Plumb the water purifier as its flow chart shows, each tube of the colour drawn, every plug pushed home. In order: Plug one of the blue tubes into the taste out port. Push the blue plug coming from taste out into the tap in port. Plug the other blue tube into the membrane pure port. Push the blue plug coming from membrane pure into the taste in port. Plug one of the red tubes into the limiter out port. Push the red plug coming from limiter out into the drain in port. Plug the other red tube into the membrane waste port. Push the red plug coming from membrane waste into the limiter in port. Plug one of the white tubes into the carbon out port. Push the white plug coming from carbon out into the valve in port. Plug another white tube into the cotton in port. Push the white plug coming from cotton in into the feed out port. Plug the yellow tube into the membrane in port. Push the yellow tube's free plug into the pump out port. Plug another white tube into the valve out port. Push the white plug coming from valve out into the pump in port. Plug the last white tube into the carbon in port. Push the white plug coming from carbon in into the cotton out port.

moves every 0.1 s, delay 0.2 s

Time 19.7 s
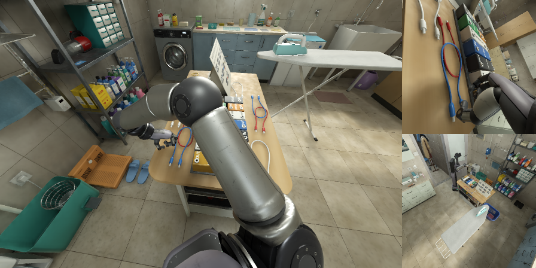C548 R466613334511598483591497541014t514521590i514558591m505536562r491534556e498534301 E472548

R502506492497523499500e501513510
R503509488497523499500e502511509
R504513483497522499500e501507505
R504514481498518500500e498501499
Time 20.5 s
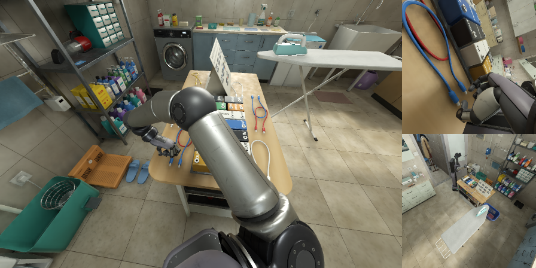C548 R467620326501596474600497492014t514521590i514558591m505536562r491534556e497540304 E472548

hold
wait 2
R500499498
hold
hold
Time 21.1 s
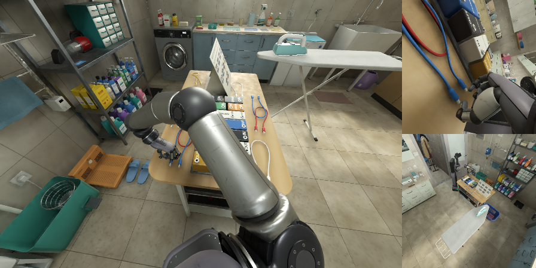C548 R467621324500596473599496488014t514521590i514558591m505536562r491534556e497540304 E472548

hold
hold
R500505503499499500500
R501512506498499500500
R501518507497499500500
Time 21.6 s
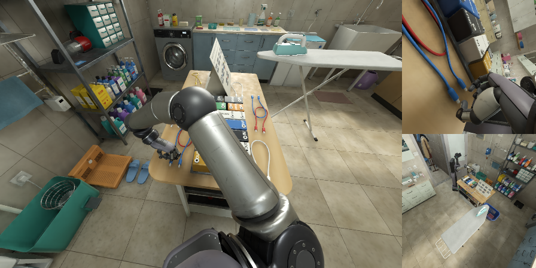C548 R468621324500596473599496488014t514521590i514558591m505536562r491534556e497540304 E472548

R501520507
R501517504
R501512502500500501500
R501506500
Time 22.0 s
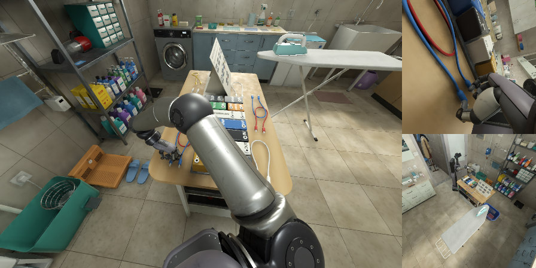C548 R468627327501595470599496489014t514521590i514558591m505536562r492534556e496545306 E472548

hold
hold
R500500500
hold
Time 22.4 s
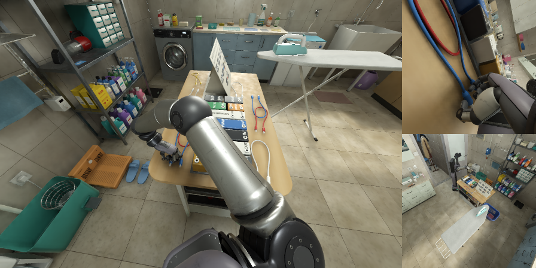C548 R468629327500595470599497489014t514521590i514558591m505536562r491534556e495547307 E472548

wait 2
R500500499
hold
R500501499
hold
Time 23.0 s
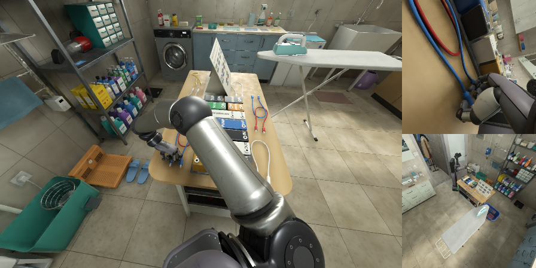C548 R468629327500595470599497489014t514521590i514558591m505536562r492534556e495547307 E472548

hold
R500500499
hold
hold
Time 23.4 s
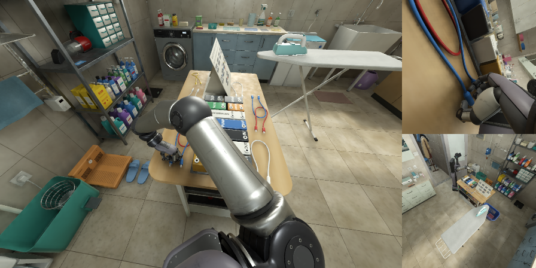C548 R468630327500595470599497489014t514521590i514558591m505536562r491534556e495547307 E472548

R500498499t500499500
Rt501504500i501496500
Rt501505500i501495500
R500498499i500495500
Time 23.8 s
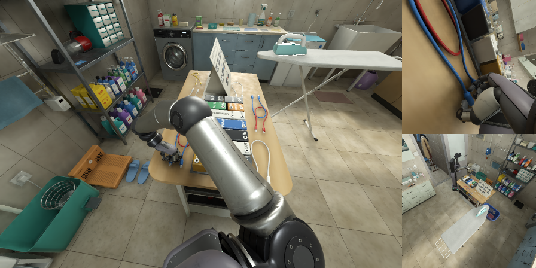C548 R468630327500595470599497489014t514521590i514558592m505536562r492534556e495547307 E472548

Ri500495500
Ri500495500
Rt500501500i501495500
Rt500502500i501495500
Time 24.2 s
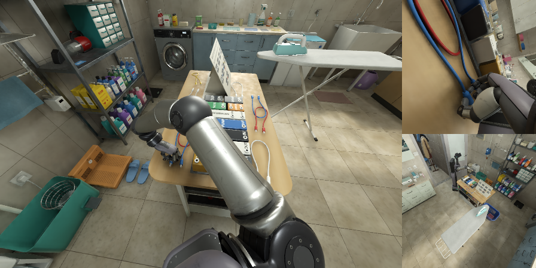C548 R468629327500595470599497489006t515526590i515552592m505536562r491534556e495547306 E472548

Rt500500499i500499499
Rt500502498i500497497m500500499r500500498
Rt501505497i501495496m500500497
Rr500500497
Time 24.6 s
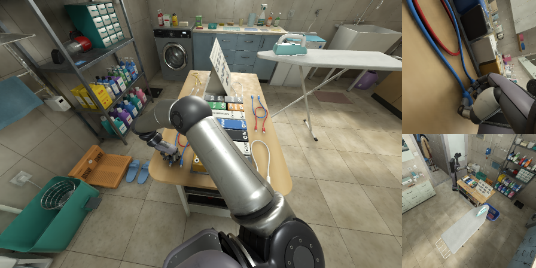C548 R468629327500595470599497489005t515526590i515549592m505536562r492534556e495547307 E472548

Rt501506498i501494498m500500497
Rm500500497r500500498
Rr500500498
Rt500506498m500500497r500500498
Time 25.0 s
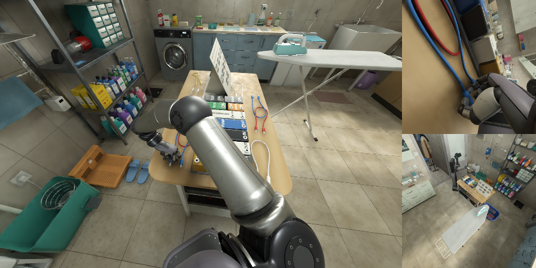C548 R468629327500595470599497489003t515527590i515549591m505536559r492534553e495547306 E472548

hold
Rt500508497i501492496m500500498r500500498
R500495499t501513494i502487493m500501499
R500489500t502517491i504484489m500501499r500501498
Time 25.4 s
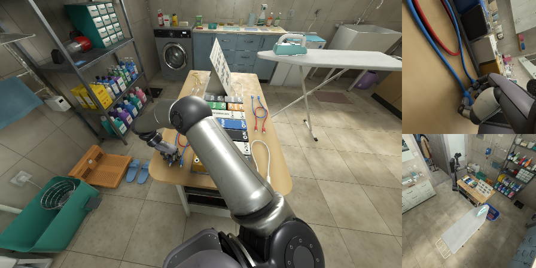C548 R468629327500595470599497489003t515527590i515548592m505536555r492534551e495547306 E472548

R501477501501500502500m500501499
R502465503503501504500t503518491i503483489m500501499r500501499
R504451506505503508500r500501499
R506442509507504512500m500500499r500501499e533458491
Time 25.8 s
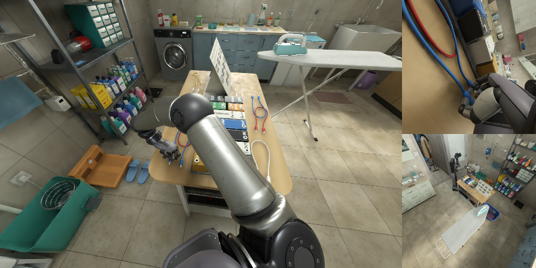C548 R468625327499596470599498489003t514527590i515548592m505537554r492535548e496545306 E472548

R508435512509505515500e540456489
R508433513511505516500e542458486
R508432514511506516500e541462483
R508432514511505516500e539468482
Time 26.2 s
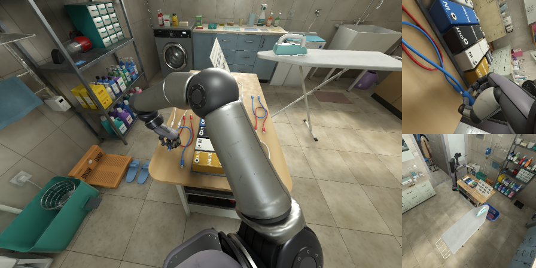C548 R470606331484596479598513485003t515528590i515548592m505538553r491536547e506531303 E472548

R508432515511503515500e536473481
R508432515512500514500e533478481
R508433516513496513500
R508433517514492511500
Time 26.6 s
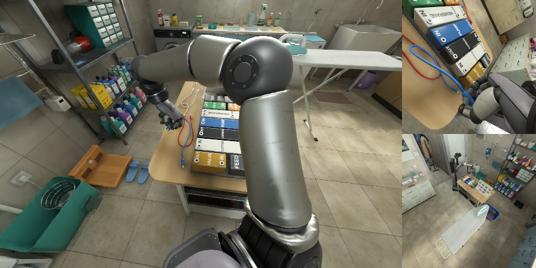C548 R472583337465593493593533483003t515528590i515548592m505538553r491536547e519519297 E472548

R509434518514490510500
R509434519515488508500
R508434519516488508500e513494491
R508434519517488507500
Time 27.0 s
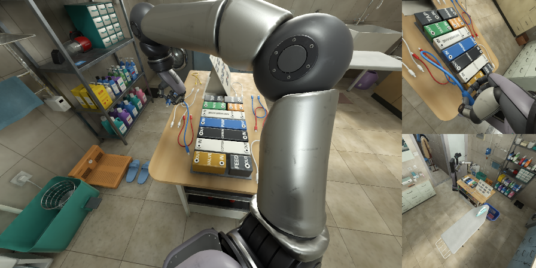C548 R474560344453588504588547498002t515528590i515548592m505538553r491536547e528514291 E472548

R508434519517489507500
R508434520517489507500
R508435520518490506500
R509439522518491506500
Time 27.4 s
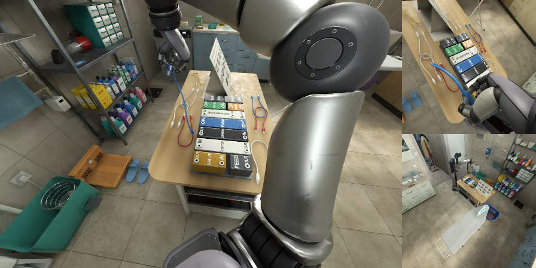C548 R477537351444582513582553520002t515528590i515548592m505538553r491536547e531512288 E472548

R513450528518494507500
R518462536517497510500
R525479546516502512500
R528491550515505513500
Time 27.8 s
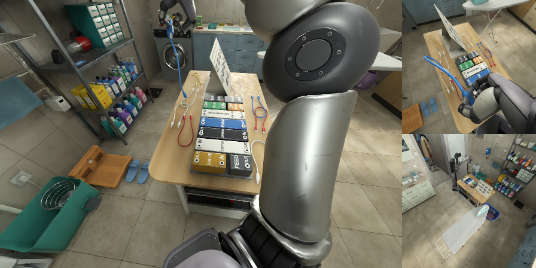C548 R481517360436573523575554538002t515528590i515548592m505538553r491536547e529512288 E472548

R521498537510505510500
R510499519
R501498504502501502500i504483487
hold
